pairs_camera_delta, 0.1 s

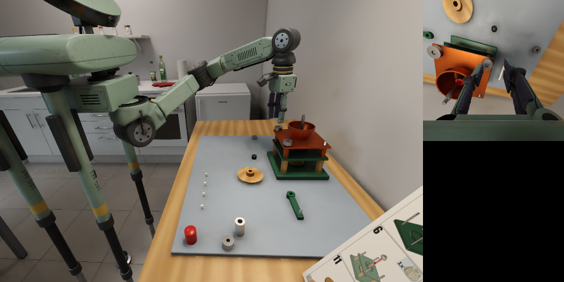R 242 -93 707, 4 89 45, -19 -44 88, 42. Base. Camera 429, -4 -89 -45

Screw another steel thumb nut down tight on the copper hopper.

position x=-8 y=-10 z=+33 rotation rx=-1.0 ry=-21.1 rz=-10.6 grip=+1 | base forward=+0 left=+0 turn_left=+0.0
